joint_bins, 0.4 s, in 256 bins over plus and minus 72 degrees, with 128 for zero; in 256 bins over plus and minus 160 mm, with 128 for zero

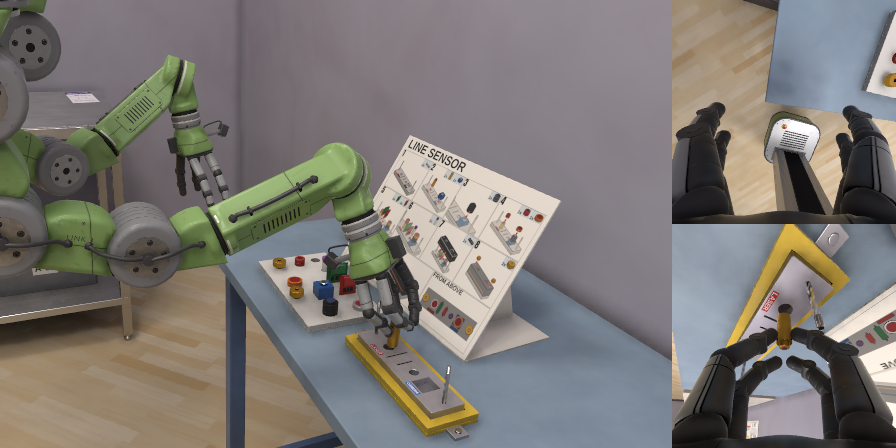R joints -7 3 59 49 120 113 103, 635 -223 79, 34 -34 -88, 73 68 2, 13, tips 18 -14 147, 18 15 147, -18 10 145, -18 -10 145. L joints 31 -38 85 75 125 155 -164, 406 338 106, 19 -10 -98, 28 -95 15, 126, tips 18 74 147, 18 -74 147, -18 -74 147, -18 74 147. Torso joints 732. Base. Camera 231 -1022 598, 31 87 -38, 95 -31 6

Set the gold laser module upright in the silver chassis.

127 128 128 128 128 128 129 0 128 128 128 128 130 128 128 130 128 128 126 128 128 128 128 128 128 128 128 255 128 128 128 128 128 128 128 128 128 128 128 128 128 128 128 128
